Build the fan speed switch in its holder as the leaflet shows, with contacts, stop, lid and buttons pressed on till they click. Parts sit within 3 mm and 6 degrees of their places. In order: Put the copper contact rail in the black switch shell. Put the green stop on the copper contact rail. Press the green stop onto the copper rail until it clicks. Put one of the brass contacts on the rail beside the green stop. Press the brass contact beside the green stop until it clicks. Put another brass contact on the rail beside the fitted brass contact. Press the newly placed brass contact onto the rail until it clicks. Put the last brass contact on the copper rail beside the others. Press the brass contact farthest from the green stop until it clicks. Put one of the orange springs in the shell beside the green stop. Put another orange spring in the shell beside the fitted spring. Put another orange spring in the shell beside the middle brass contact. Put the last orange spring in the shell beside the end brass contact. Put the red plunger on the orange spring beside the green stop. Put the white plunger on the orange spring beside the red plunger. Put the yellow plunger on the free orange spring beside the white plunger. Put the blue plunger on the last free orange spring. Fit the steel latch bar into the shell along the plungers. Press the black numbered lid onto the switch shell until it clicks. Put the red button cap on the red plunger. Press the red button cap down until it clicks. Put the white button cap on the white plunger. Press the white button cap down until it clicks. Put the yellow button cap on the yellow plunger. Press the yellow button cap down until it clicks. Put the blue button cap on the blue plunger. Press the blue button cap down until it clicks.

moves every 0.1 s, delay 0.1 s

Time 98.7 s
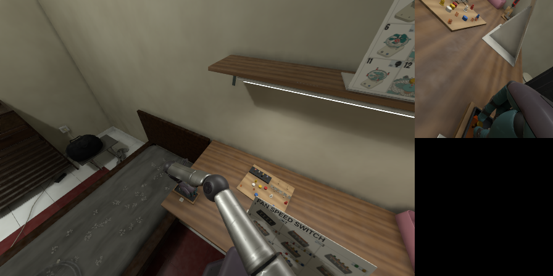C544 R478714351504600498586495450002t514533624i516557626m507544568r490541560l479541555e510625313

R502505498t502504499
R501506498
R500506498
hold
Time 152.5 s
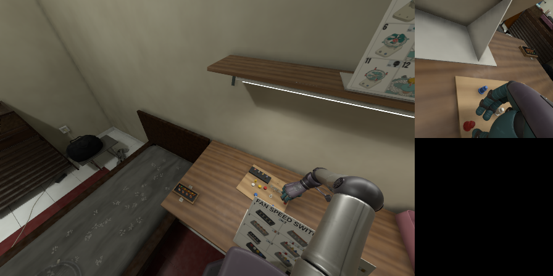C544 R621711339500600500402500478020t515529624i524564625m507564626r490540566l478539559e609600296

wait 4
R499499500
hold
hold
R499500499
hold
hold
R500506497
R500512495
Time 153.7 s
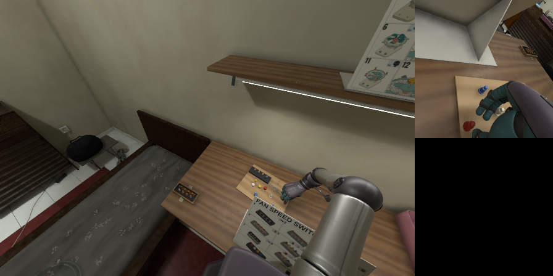C544 R621711339500600500402500478020t515529624i524564625m507564626r490540566l478539559e609600296

R500517495
R501517496
R500514498
R500511498
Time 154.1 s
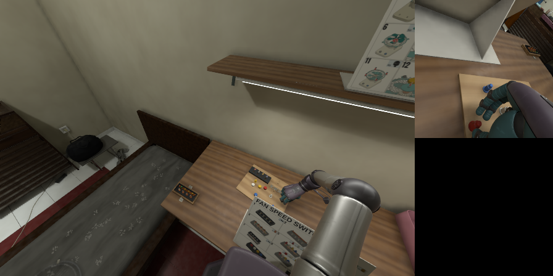C544 R621715338500600500402500478020t515529624i524564625m507564626r490540566l478539559e610603297

hold
hold
hold
hold
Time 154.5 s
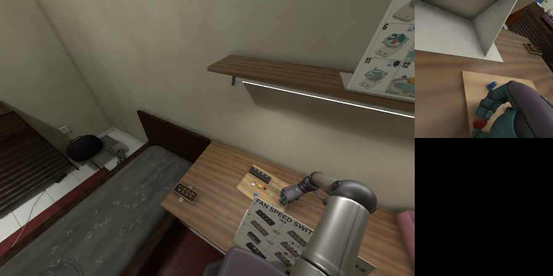C544 R621718338500600500402500478020t515529624i524564625m507564626r490540566l478539559e610605297

Rt500505500i500496500m500494500
hold
Rt500505500i500495500m500494500
Rt500505500i500495500m500494500
Rt500505500i500495500m500494500
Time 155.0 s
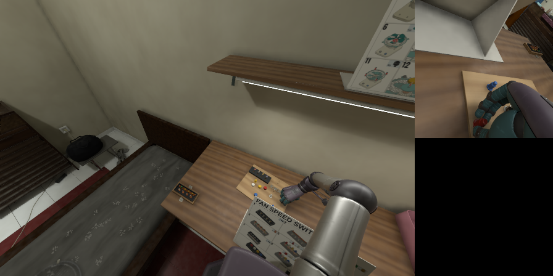C544 R621718338500600500402500478010t515534625i524559625m507558626r490540566l478539559e610605297

Rt500500499i500495500m500499499
Rt500500499i500495500
Ri500495500
Rt500508499i499499499m499495499r500500499
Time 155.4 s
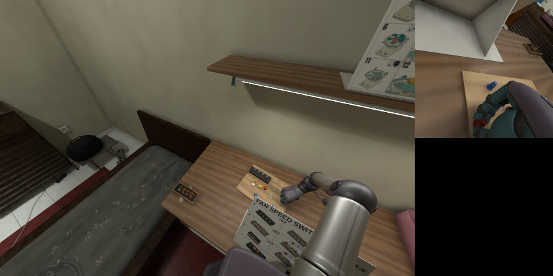C544 R621718338500600500402500478007t515533624i524553626m507557625r490540566l478539559e610605297

Rt501509498r500500497l501500498
hold
R500497499i500498499r500500497l501500497
R500491500t500506499r500500497
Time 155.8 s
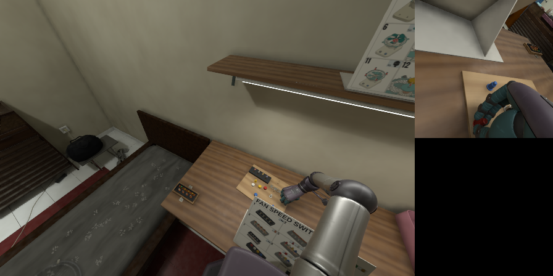C544 R621718338500600500402500478005t516536624i524555625m506556626r490540563l479539558e610605297

R499482500t499505499i499497499m500495498l500501498
R495473505
R487466513500499500500r499501499l500501499
R476467527500497500500
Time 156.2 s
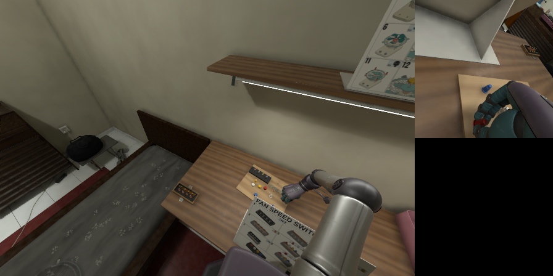C544 R621712339500600500402500478005t515536625i523555625m506555626r491540561l479540555e610602296

R463474542500496500500
R453484553500495500500e469507528
R445493557500495500500e466517532
R441497556500495500500e463521532
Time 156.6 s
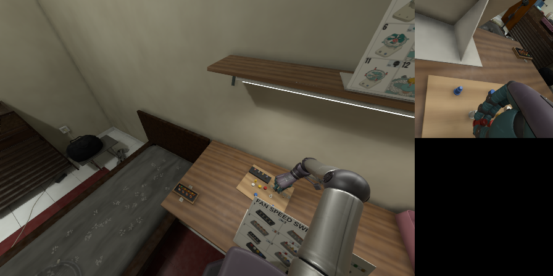C544 R609704352500600500403500474005t515536625i523555625m506555626r490541560l479540555e603598301

R437499553500495500500
R434499549500496500500
R429499544500495500500
R426499537501495500500
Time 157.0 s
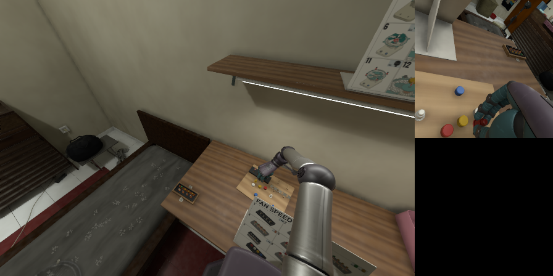C544 R588704370500600499405500468005t515536625i523555625m506555626r490541560l479540555e591605311

R423499528501495500500
R420499517501495501500
R419499507501495501500
R418499497501495501500
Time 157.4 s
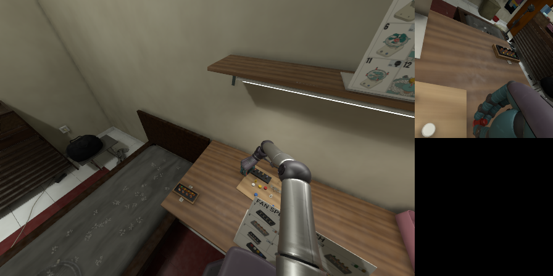C544 R562704379500600500407500463005t515536625i523555625m506555626r490541560l479540555e578609317

R419499488500495500500
R420499481500495500500e464478503
R420498477500495500500t498506498m500496498r500501499l500500499e462478502
R420498476501495500500e460480501
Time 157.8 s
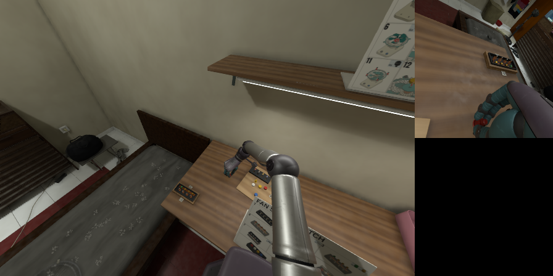C544 R535704376500600500409500457005t515536625i523555625m506555626r490541560l479540555e566603319

R420499476500496501500
R420499477500496501500
R420499479500495501500t500507498
R419499480500495500500
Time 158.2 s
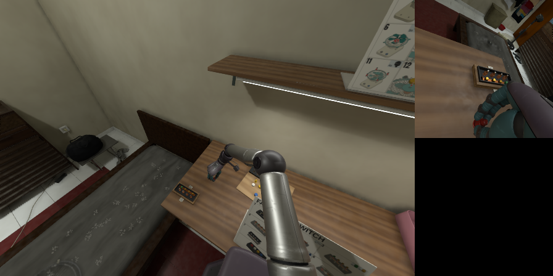C544 R509704369500600500412500453005t514536625i523555625m506556626r490542560l478540554e553597320

R418499481500495500500r500500499
R420499482500495500500
R423499484501495500500m500495498l501500499
R429499485501496501500
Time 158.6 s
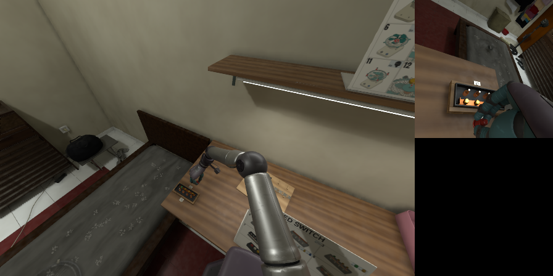C544 R479704362501600500415500447005t514536625i523555625m507556626r490541559l478540554e535599319

R437501487501496501500
R447505489500497501500t500508498i500497499r500501499
R458509491500497500500
R470512493l500501499
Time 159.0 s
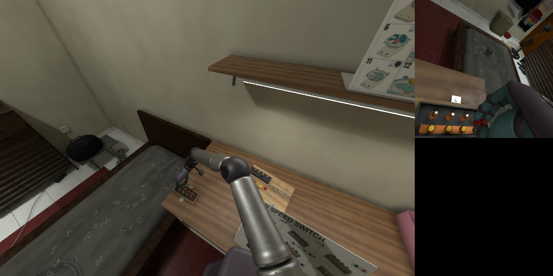C544 R462705359500600500417500444005t514536625i524554625m507556626r490542558l479540553e526604318

R483513496m499494497
R493510497
hold
R500502498
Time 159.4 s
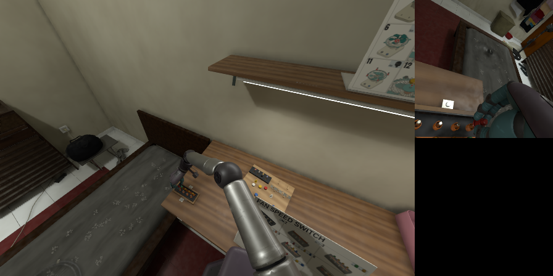C544 R456710358500600500418500443004t514536625i524554625m506555626r490542558l478541552e520610317

hold
hold
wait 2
Rt501508498r500500499
hold
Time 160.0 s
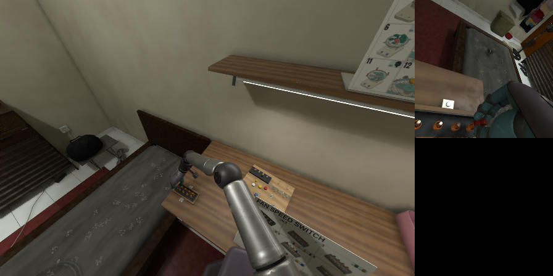C544 R456710358500600500418500443004t514536625i524554625m506555626r490542558l478541552e520611317

hold
hold
hold
R501498498
hold
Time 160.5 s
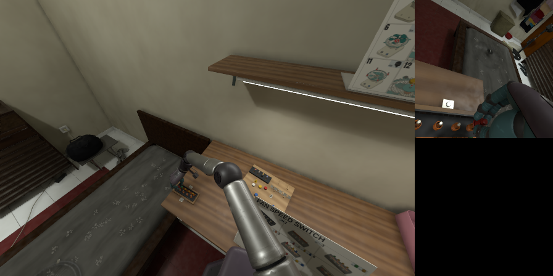C544 R456710358500600500418500443004t515536625i524554625m506555626r490542557l478541552e520611317

hold
R501499499
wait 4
R500500498
R500503498
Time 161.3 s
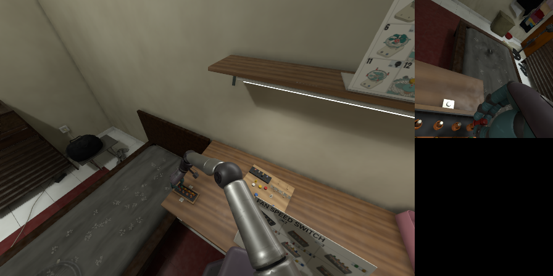C544 R456710358500600500418500443004t515536625i524554625m506555626r490542557l478541552e521610317

R500505498
R501506499
R501506499
R501506499
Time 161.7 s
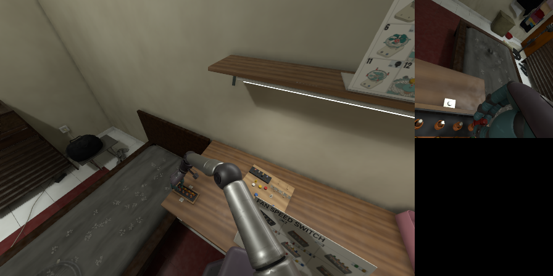C544 R456712358500600500418500443004t515536625i524554625m506555626r490542557l478541552e520612317

R500506498
R500505498
hold
hold
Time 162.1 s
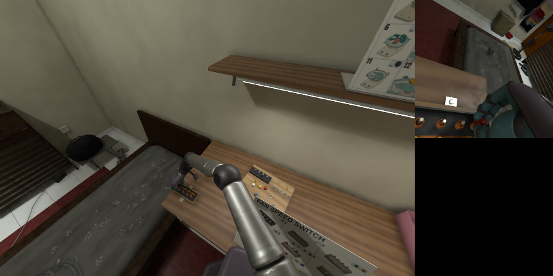C544 R456714358500600500418500443004t515536625i524554625m506555626r490542557l478541552e520614317

hold
Rt500507498m500496499
Rt500503499i500499499m500499499
Rt500499500i500501500m500501500
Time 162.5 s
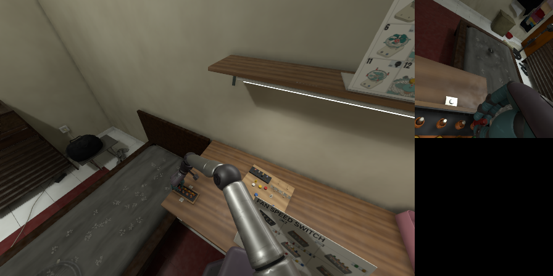C544 R456714358500600500418500443005t515536625i524554625m506556626r490542557l478541552e520614317

Rt500497500i500503500m500503500
Rt500495500i500505500m500505500
Rt500494499i500507500m500507499r500500502l500499502
Rt500498499m500505499r500497504l500500503
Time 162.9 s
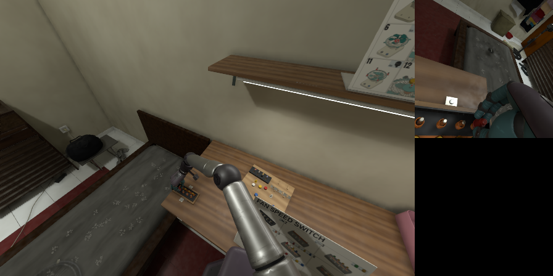C544 R456714358500600500418500443012t515532625i524558625m506560626r490542557l478541552e520614317

Rm500502500r500498506l500500504
R501497499t500501500l500500503
R500489499m500499500r500501503
R502478499t500499500i500502500m500501499r500500502l500500502e500483498
